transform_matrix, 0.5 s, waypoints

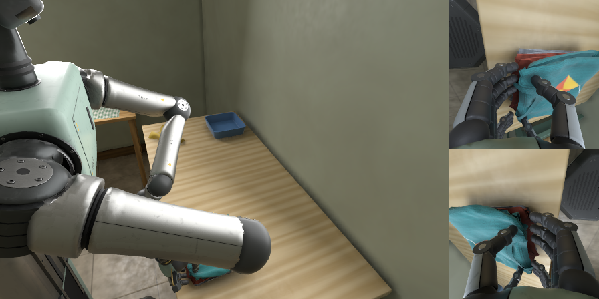R 303 -82 72, 36 6 -93, -93 4 -36, 21, tips 0 -20 145, 23 19 147, 0 18 147, -23 19 147. L 308 58 72, 37 -7 -93, 93 2 37, 22, tips 0 21 145, 23 -19 147, 0 -19 147, -23 -19 147. Base. Camera 245 -566 897, 29 77 -57, 94 -35 0
right matrix: -0.013 -0.932 0.363 0.303 -0.998 0.036 0.059 -0.082 -0.068 -0.362 -0.930 0.072; gripper: 0.021; thumb: 0.000 -0.020 0.145; index: 0.023 0.019 0.147; middle: 0.000 0.018 0.147; ring: -0.023 0.019 0.147
left matrix: 0.005 0.929 0.371 0.308 0.997 0.023 -0.073 0.058 -0.076 0.370 -0.926 0.072; gripper: 0.022; thumb: 0.000 0.021 0.145; index: 0.023 -0.019 0.147; middle: 0.000 -0.019 0.147; ring: -0.023 -0.019 0.147
base: 0.000 0.000 0.000

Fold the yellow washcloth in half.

right matrix: -0.014 -0.956 0.293 0.293 -0.997 0.034 0.065 -0.082 -0.072 -0.291 -0.954 0.074; gripper: 0.022; thumb: 0.000 -0.021 0.145; middle: 0.000 0.019 0.147
left matrix: 0.008 0.954 0.299 0.298 0.997 0.015 -0.072 0.058 -0.073 0.299 -0.952 0.073; thumb: 0.000 0.020 0.145
